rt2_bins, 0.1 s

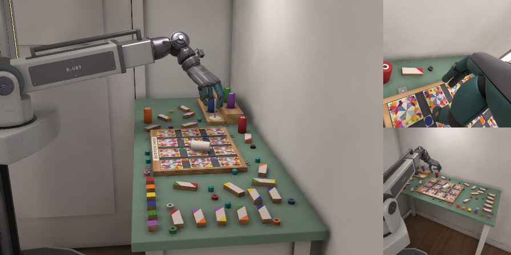R 646 253 134, 13 5 -99, 81 -58 8, 45, tips 15 18 122, 24 78 123, 6 78 123, -8 32 78, -19 32 70. Base. Camera 814 -1173 557, -16 93 -34, 99 17 0

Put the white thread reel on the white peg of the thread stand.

0 126 121 125 132 123 116 128 128 128 128 128 128 128 128 128 128 128 128 128 128 128 128 128 128 128
